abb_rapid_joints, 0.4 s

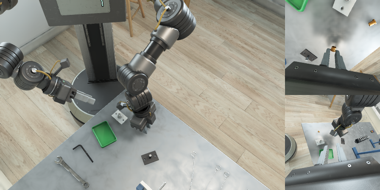R joints 93 27 -83 96 -47 14 36, 576 11 210, 9 77 -63, 73 38 57, 26. L joints 106 12 -128 79 -64 11 28, 627 211 37, 12 15 -98, -79 61 0, 17. Torso joints 667. Camera 1049 122 959, -53 8 -84, 12 99 2
T_ROB_R: MoveAbsJ [93.4,27.3,-83.3,95.7,-47.2,13.9,36.3], vmax, fine, tool0;
T_ROB_R: g_MoveTo 25.8;
T_ROB_L: MoveAbsJ [105.6,12.4,-127.8,79.2,-64.2,11.2,28.5], vmax, fine, tool0;
T_ROB_L: g_MoveTo 17.0;
Set_torso [666.9];

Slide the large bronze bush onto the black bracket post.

T_ROB_R: MoveAbsJ [84.0,23.9,-76.1,87.9,-45.3,18.0,64.9], vmax, fine, tool0;
T_ROB_L: MoveAbsJ [107.3,16.7,-120.0,72.4,-70.2,25.6,40.8], vmax, fine, tool0;
T_ROB_L: g_MoveTo 0.0;
